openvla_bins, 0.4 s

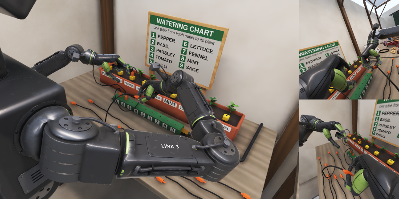R -48 0 833, -69 65 32, -12 -54 83, 2, tips 18 34 106, 19 57 109, 7 45 63, -10 43 56, -22 42 51. L -118 -101 879, 57 78 27, -82 56 11, 22, tips 15 -21 124, 15 -73 125, 6 -43 74, -10 -40 66, -21 -39 60. Base. Camera 664, 8 -83 -56

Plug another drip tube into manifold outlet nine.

122 121 130 130 121 130 0 128 128 128 128 128 128 128 128 128 128 128 128 128 128 128 147 136 115 138 182 126 60 128 128 128 128 128 128 128 128 128 128 128 128 128 128 128 128 128 128
